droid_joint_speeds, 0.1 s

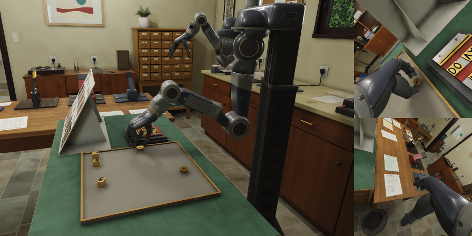R joints 93 72 -43 122 75 -108 27, 340 -401 312, 0 0 -100, 97 -26 0, 96, tips 15 -12 123, 21 106 124, 4 106 125, -13 107 122, -28 104 102. L joints -9 7 22 109 0 -78 -5, 467 267 40, 0 0 -100, -99 -15 0, 25, tips 16 -29 123, 23 -69 125, 6 -70 124, -10 -40 65, -22 -39 58. Torso joints 582. Base. Camera 297 1156 446, 3 -95 -32, -100 -4 2

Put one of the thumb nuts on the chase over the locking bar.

[0.00, 0.00, 0.00, 0.00, 0.00, 0.00, 0.00, 0.00, 0.000, 0.000, 0.000, 0.000, 0.000, 0.000, 0.000, 0.000, 0.000, 0.000, 0.000, 0.000, 0.000, 0.000, 0.000, -0.01, -0.10, -0.01, -0.05, 0.02, 0.15, 0.02, 0.63, 0.000, 0.000, 0.000, 0.000, 0.000, 0.000, 0.000, 0.000, 0.000, 0.000, 0.000, 0.000, 0.000, 0.000, 0.000, 0.000, 0.000, 0.000, 0.00]
